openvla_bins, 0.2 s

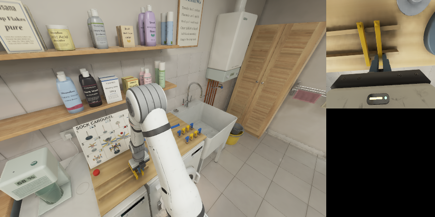R -139 386 739, 0 85 52, 79 -32 53, 11. Base. Camera 1658, 0 -85 -52

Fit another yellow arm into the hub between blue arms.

127 115 121 128 129 128 0 128 128 128
